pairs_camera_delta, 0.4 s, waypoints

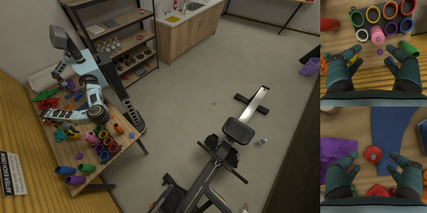R -1122 -217 1434, 5 56 83, 53 69 -49, 66, tips 19 -41 131, 19 41 131, -19 41 131, -19 -41 131. L -632 169 851, 6 56 83, 54 68 -50, 52, tips 19 34 131, 19 -34 131, -19 -34 131, -19 34 131. Base. Camera 1869, -5 -56 -83

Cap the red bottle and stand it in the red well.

R: position x=+0 y=+12 z=+17 grip=-11 thumb thumb_x=+0 thumb_y=+5 thumb_z=-1 index index_x=+0 index_y=-5 index_z=+0 middle middle_x=+0 middle_y=-6 middle_z=+0 ring ring_x=+0 ring_y=+5 ring_z=+0 | L: position x=+0 y=+0 z=+0 rotation rx=+0.0 ry=+0.1 rz=+0.0 grip=+1 thumb thumb_x=+0 thumb_y=+0 thumb_z=+0 index index_x=+0 index_y=+0 index_z=+0 middle middle_x=+0 middle_y=+0 middle_z=+0 ring ring_x=+0 ring_y=+0 ring_z=+0 | base forward=+0 left=+0 turn_left=+0.0
